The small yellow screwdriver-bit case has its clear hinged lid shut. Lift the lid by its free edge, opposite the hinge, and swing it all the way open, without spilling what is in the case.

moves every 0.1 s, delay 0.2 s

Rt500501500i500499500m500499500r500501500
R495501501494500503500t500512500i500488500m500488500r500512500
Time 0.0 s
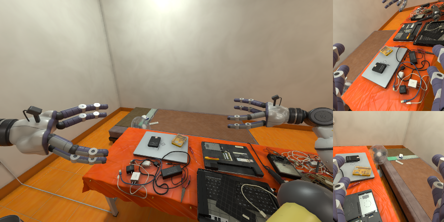C526 R605583411422521559556484581202t529383735i529616735m471616735r471384735e686640271 L424574348584530545533538413202t529617735i529383734m471383734r471617734e324632231

R487502503485500508500
R480503504476500513500t500510499i500489499m500489499r500511499
R476504505470500515500t500506499i500490499m500490499r500510499
R472505505465501515500t500505500i500489500m500489500r500511500
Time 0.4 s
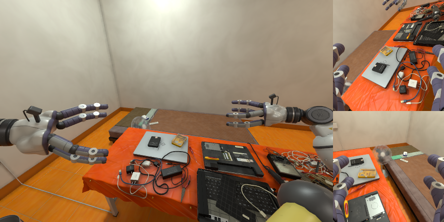C526 R599584412419524553557513581180t529397734i529602735m471602735r471398735e689635274 L424574348584530545533538413202t529617735i529383734m471383734r471617734e324632231

R469506506462502515500t500506500i500488500m500488500r500512500e516456521
R466508507458503513500t500508500i500495500m500494500r500505500e516449525
R464510507455504511500t500508500i500495500m500495500r500505500e514443529
R462511508453507509500t500508500e511437532
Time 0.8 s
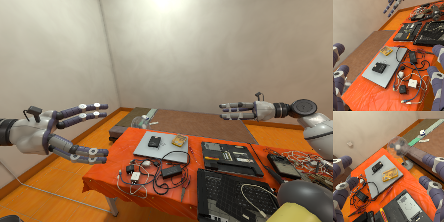C526 R587587414414532541551560561161t529404734i529591734m471590734r471410734e695618283 L424574348584530545533538413202t529617735i529383734m471383734r471617734e324632232

R462511507454510505500t500502501i500488501m500489501r500512501
R463513507455513502500t500502500i500499500m500499500r500501500
R462514507456515499500t500503501i500493501m500493501r500507501
R464515507459517496500t500502500i500504500m500504500r500496500
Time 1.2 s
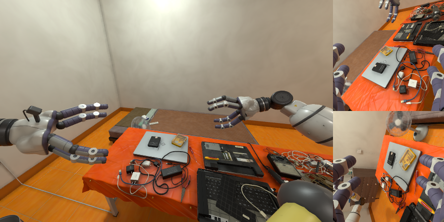C526 R569594417415548523547588491148t529411735i529584735m471584735r471416735e698591297 L424574348584530545533538413202t529617735i529383734m471383734r471617734e324631232

R465516506462519494500
R466517505466521493500
R468517505469523492500
R469518505472524491500
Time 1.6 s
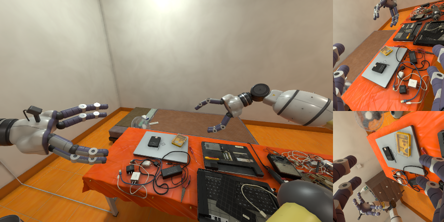C526 R557600419423562515543567439149t529412735i529587735m471587735r471413735e691566313 L424574348584530545533538413202t529617735i529383734m471383734r471617734e324632232

R468518504474526490500
R469519504477528490500
R470520504480530490500
R471521504483530490500
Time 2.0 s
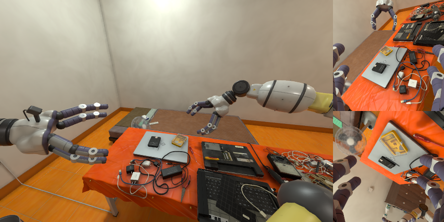C526 R543610421440579512514525404149t529412735i529587735m471587735r471413735e679544326 L424574348584530545532538413202t529617735i529383734m471383734r471617734e324631232

R471521503485530490500
R471522503487531491500e450448522
R473522503491530492500e448452519
R474524503493527493500
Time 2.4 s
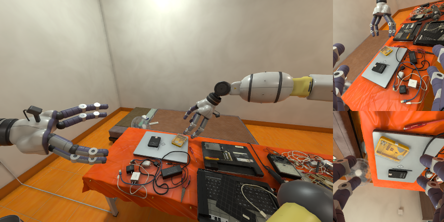C526 R531621422457589516471503404149t529412735i529587735m471587735r471413735e660522336 L424574348584530545532538413202t529617735i529383734m471383734r471617734e324631232

R476523503496521495500
R480521503498514497500
R484518502
R489512501
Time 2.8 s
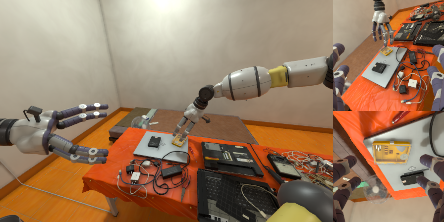C526 R523630424469593520445499416149t529412735i529587735m471587735r471413735e639507343 L424574348584530545533538413202t529617735i529383734m471383734r471617734e324632231

R495507501501499500500
hold
hold
hold
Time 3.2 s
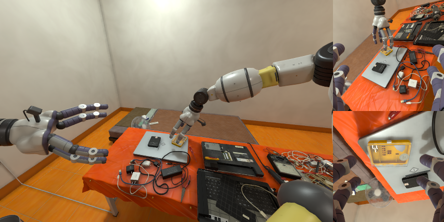C526 R520633424469593520446500416149t529412735i529587735m471587735r471413735e635507346 L424574348584530545533538413202t529617735i529383734m471383734r471617734e324632232

R493508503
R486516506
R483521507
R484521506500499500500
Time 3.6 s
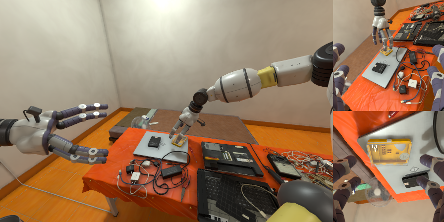C526 R518636425469593520446500416149t529412735i529587735m471587735r471413735e632508348 L424574348584530545533538413202t529617735i529383734m471383734r471617734e324632231

R490521504e490510511
R497521502
R501516500
R500509499
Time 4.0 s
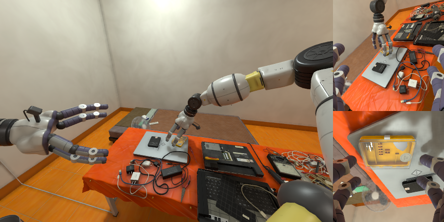C526 R513646427469593519447500415149t529412735i529587735m471587735r471413735e625511353 L424574348584530545533538413202t529617735i529383734m471383734r471617734e324632231

hold
R501502500i500501500
hold
hold
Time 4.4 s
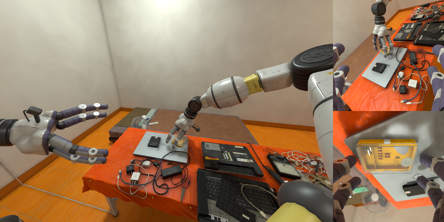C526 R513647427468593519447499415149t529412735i529587735m471587735r471413735e626512353 L424574348584530545533538413202t529617735i529383734m471383734r471617734e324632231

R500502500501500500500t500507500i500495500m500495500r500505500
Rt500512500i500489500m500489500r500511500
Ri500488500m500489500
R500501500t500507499i500488500m500489499r500511499
Ri500487501m500491500r500509500
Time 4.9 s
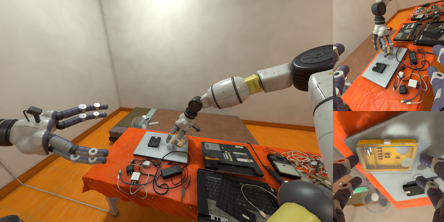C526 R513647427468593519447499416136t529422735i529583734m471580735r471420735e626513353 L424574348584530545533538413202t529617735i529383734m471383734r471617734e324632231

Rt500498500i500494500m500495500r500505500
Rt500492500i500494500m500497500r500503500
Ri500495500m500498500
Rt500506500i500492500m500492500r500508500
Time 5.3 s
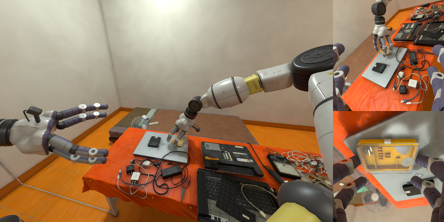C526 R513647427468593519446499416127t529422735i529574734m471570735r471430735e626513353 L424574348584530545533538413202t529617735i529383734m471383734r471617734e324632231

Rt500519500i500478499m500479498r500521498
Rt500529498i500465496m500466495r500534495
hold
Rt500516499i500477498m500494499r500506499
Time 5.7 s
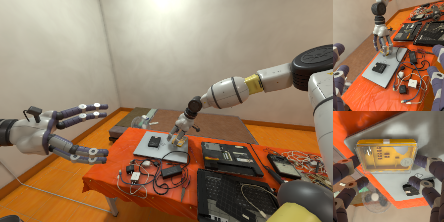C526 R513647427468593519446499416119t529425735i529570734m471556734r471444734e626512353 L424574348584530545533538413202t529617735i529383734m471383734r471617734e324632231

Rt500509500i500486500m500514503r500486503
Rt500502500i500496500m500525504r500475504
Rt500499501i500501501m500524503r500476503
hold
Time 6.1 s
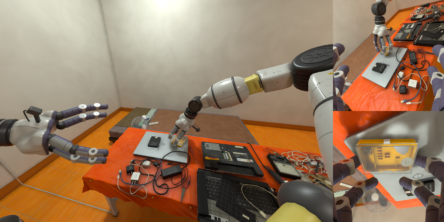C526 R513647427468593519446499416119t529426734i529570734m471547733r471452733e626512353 L424574348584530545533538413202t529617735i529383734m471383734r471617734e324632231

Rt500501500
R500501498501497499500t500504500i500496500m500499500r500502500
R499501497501494500500t500509499i500489499m500490499r500510499
R499501496501492500500t500515499i500480499m500481498r500519498
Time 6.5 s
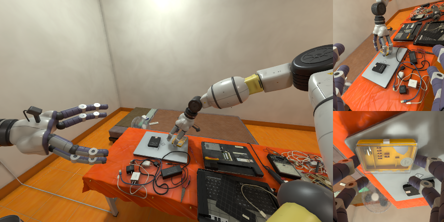C526 R513647427468593519447499415121t529424735i529571734m471566735r471433735e627513353 L424574348584530545533538413202t529617735i529383734m471383734r471617734e324632231

R499501496500490500500t500516499i500478498m500482497r500518497
R499501496500488500500t500511499i500484499m500494499r500506499
R499501496500488500500t500507500i500489500m500506501r500494501
R499500495501486500500t500505500i500492500m500511502r500489502
